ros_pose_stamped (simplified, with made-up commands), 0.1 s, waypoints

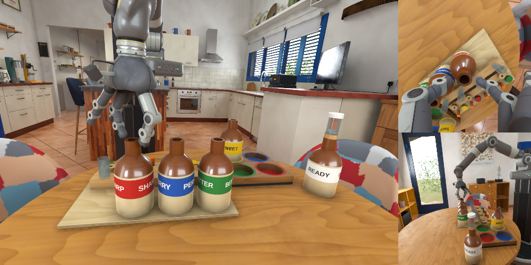R 541 -446 216, -5 0 -100, -100 -9 5, 54, tips 0 -40 176, 30 125 157, 0 37 178, -30 125 157. Camera 936 -707 348, -58 77 -26, 79 61 5
pose: {position: {x: 0.5407, y: -0.4457, z: 0.2161}, orientation: {x: 0.737, y: -0.676, z: -0.019, w: 0.016}}
gripper: {position: 0.0538}
thumb: {thumb_x: 0.0000, thumb_y: -0.0400, thumb_z: 0.1759}
index: {index_x: 0.0303, index_y: 0.1245, index_z: 0.1570}
middle: {middle_x: 0.0000, middle_y: 0.0371, middle_z: 0.1782}
ring: {ring_x: -0.0303, ring_y: 0.1245, ring_z: 0.1570}

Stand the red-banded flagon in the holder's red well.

pose: {position: {x: 0.5408, y: -0.4460, z: 0.2031}, orientation: {x: 0.736, y: -0.677, z: -0.024, w: 0.019}}
gripper: {position: 0.0490}
thumb: {thumb_x: 0.0000, thumb_y: -0.0382, thumb_z: 0.1763}
index: {index_x: 0.0303, index_y: 0.1246, index_z: 0.1569}
middle: {middle_x: 0.0000, middle_y: 0.0357, middle_z: 0.1781}
ring: {ring_x: -0.0303, ring_y: 0.1246, ring_z: 0.1569}
